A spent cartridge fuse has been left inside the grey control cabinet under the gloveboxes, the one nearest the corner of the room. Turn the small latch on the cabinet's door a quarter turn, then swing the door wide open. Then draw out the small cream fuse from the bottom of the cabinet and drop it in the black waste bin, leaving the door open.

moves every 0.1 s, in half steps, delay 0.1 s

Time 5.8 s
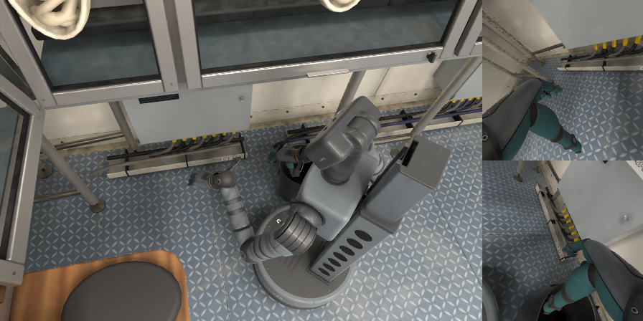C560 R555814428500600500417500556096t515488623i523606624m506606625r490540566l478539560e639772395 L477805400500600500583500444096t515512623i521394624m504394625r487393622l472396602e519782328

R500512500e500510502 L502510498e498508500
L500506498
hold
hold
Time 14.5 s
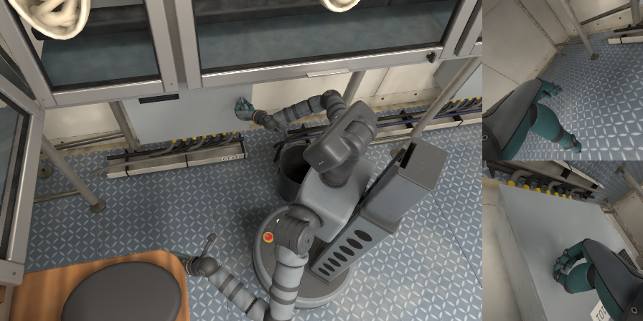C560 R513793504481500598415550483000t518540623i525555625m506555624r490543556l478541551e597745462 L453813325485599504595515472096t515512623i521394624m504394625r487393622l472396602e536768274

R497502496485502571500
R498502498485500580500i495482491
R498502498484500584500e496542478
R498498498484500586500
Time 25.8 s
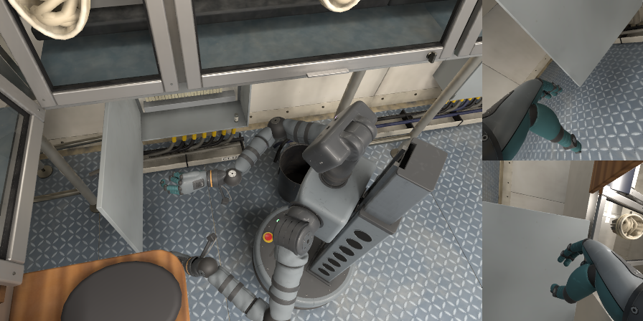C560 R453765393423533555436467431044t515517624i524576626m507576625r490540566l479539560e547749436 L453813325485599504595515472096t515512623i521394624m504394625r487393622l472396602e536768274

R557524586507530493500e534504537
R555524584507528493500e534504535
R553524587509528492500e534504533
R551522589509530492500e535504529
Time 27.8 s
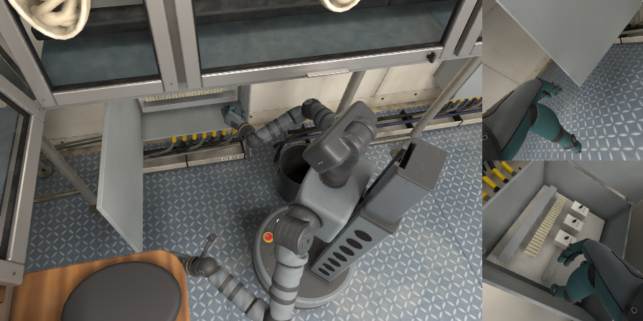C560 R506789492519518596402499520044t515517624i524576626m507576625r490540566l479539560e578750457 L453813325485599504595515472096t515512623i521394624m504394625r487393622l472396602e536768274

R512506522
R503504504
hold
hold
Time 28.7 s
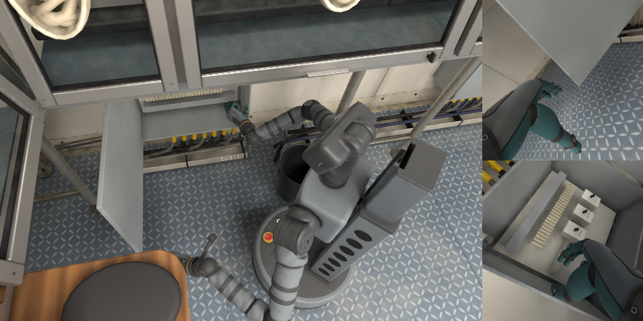C560 R508794496524517596403500524044t515517624i524576626m507576625r490540566l479539560e578754457 L453816325486599504595515472096t515512623i521394624m504394625r487393622l472396602e536771274

R502550500e500544498 L500550500e498542502
R500550500e498544498 L500550500e498542502
R500544500e498538500 L500542500e498540500
R502542500e500536502 L502538500e498538500
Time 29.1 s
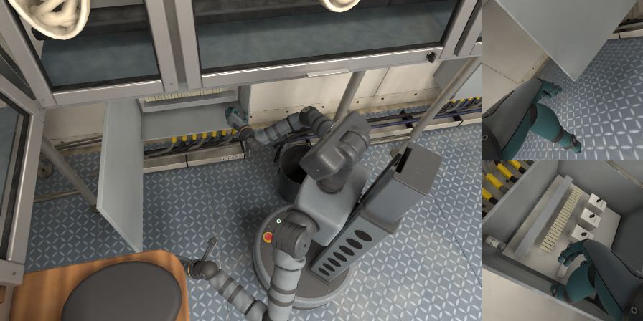C560 R508804496524517596403499524044t515517624i524576626m507576625r490540566l479539560e578764457 L453826325486599504595515472096t515512623i521394624m504394625r487393622l472396602e536781274

R502542500e500538500 L502540500e498538500
R500540500e500536502 L500540500e498538498
R500540500e500538502 L500540500e496538499
R500542500e500538502 L500542500e498540498
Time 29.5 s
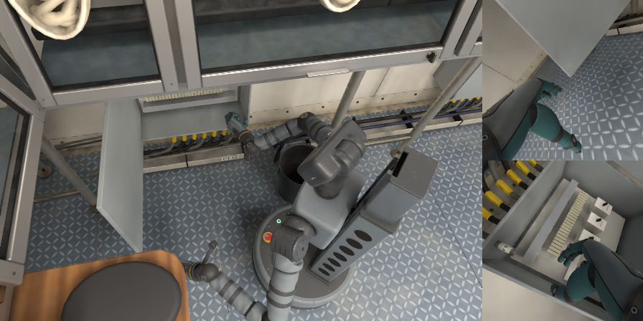C560 R508813496524517596403500524044t515517624i524576626m507576625r490540566l479539560e578773457 L453835325485599504595515472096t515512623i521394624m504394625r487393622l472396602e536790274

R502542500e500540502 L502542500e498540498
R502542500e500540502 L502542500e498540498
R502544500e500540500 L500542500e498540500
R500542500e500538500 L500540500e498538500
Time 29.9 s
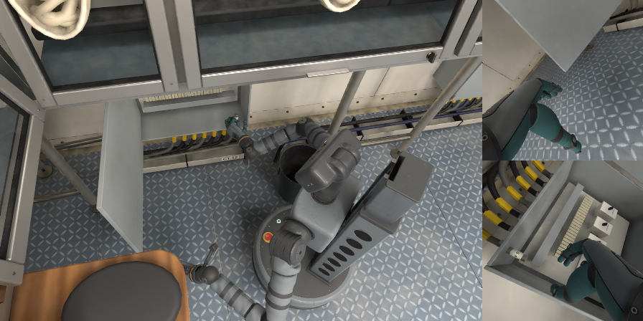C560 R509822496524517596403499524044t515517624i524576626m507576625r490540566l479539560e578782457 L454844325485599504595515472096t515512623i521394624m504394625r487393622l472396602e536799274

R500540500e500536500 L500540500e498538498
R500538500e500536502 L500538500e498538498
R500538500e500536502 L500540500e498538498
R500536500e500536502 L500538500e497536496
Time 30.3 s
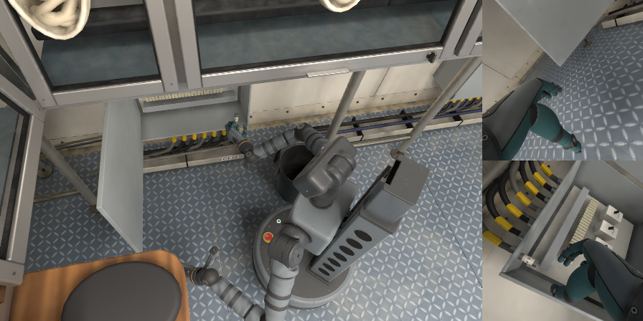C560 R508832496524517596403499524044t515517624i524576626m507576625r490540566l479539560e578791457 L453854325485599504595515472096t515512623i521394624m504394625r487393622l472396602e536808274

R502530500e503532504 L502530500e495534495
R502520500e503522506 L502518500e495524495
L500508500
hold
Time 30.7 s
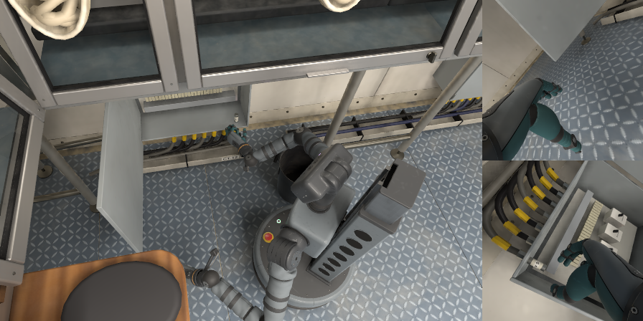C560 R509836496523517596403500524044t515517624i524576626m507576625r490540566l479539560e578796457 L453858325485599504595515472096t515512623i521394624m504394625r487393622l472396602e535813273

hold
R500504500
hold
R501504504t500501500i500499500
R499512520500498498500t500506500i500497500m499498500r500500499l500500499
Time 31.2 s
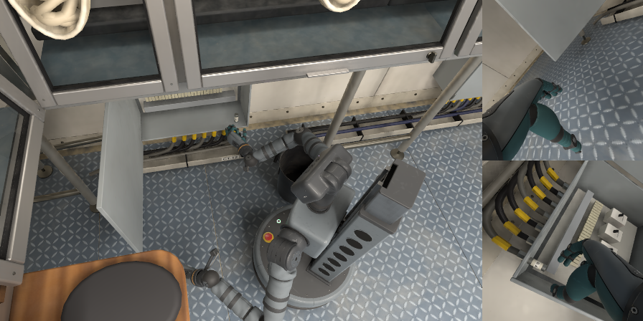C560 R508836496524517596403500524044t515517624i524576626m507576625r490540566l479539560e578796457 L453858325485599504595515472096t515512623i521394624m504394625r487393622l472396602e535813274

R498522539502496498500t500502500i500498500r500499500
R497530557504494499500t500505500i500497500m500498500r500500499
R494534564504494499500t500498500i500500499r500500501
R494532564502496500500t500498500i500501500l500500501
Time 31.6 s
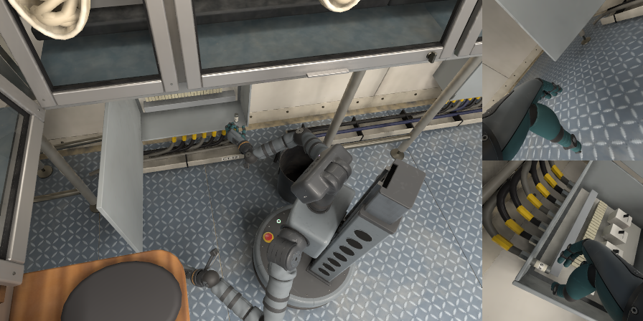C560 R508841508521515597402501521037t515522624i524573625m506574625r490540566l479539559e577797456 L453858325485599504595515472096t515512623i521394624m504394625r487393622l472396602e535813274

R493528558502496500500
R492520550
R493514542r500500499
R493510534
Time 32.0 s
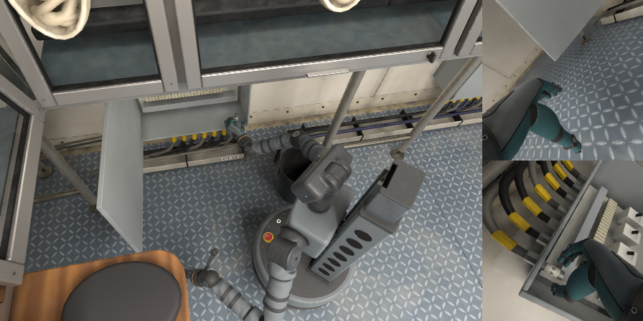C560 R506846519519514597402501519040t515519624i524575626m506574625r490540567l479539560e573799454 L453858325485599504595515472096t515512623i521394624m504394625r487393622l472396602e535813274

R494508523
R496506513
hold
hold
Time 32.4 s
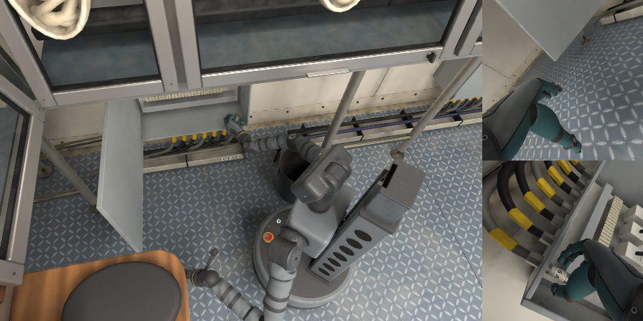C560 R505847522519514597402501519040t515519624i524575626m506574625r490540566l479539560e570800452 L453858325485599504595515472096t515512623i521394624m504394625r487393622l472396602e536813274

Rt500503500i500496500m500497500
Rt500505500i500494500m500495500
Rt500505500i500494500m500495500
Rt500504500i500494500m500495500
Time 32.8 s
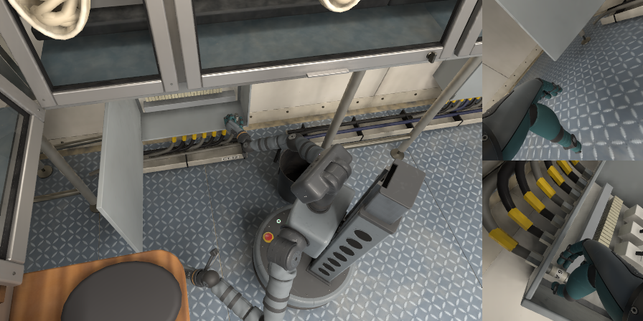C560 R505847522519514597402501519031t515523624i524569626m506570625r490540566l479539560e571800452 L453858325485599504595515472096t515512623i521394624m504394625r487393622l472396602e536813274

Rt500504500i500494500m500495500
Rt500504500i500494500m500495500
Rt500504500i500494500m500495500
Rt500504500i500494500m500495500
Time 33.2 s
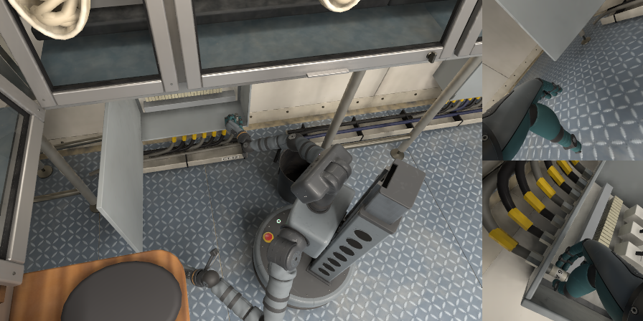C560 R505847522519514597402501519020t515528624i524562626m506564625r490540566l479539560e571800452 L453858325485599504595515472096t515512623i521394624m504394625r487393622l472396602e536813274

Rt500505500m500495500
Rt500500499i499499499m500495500
Rt500503499i499496499m500499500
Rt501509498i499494499m500498499r500500499l500500499
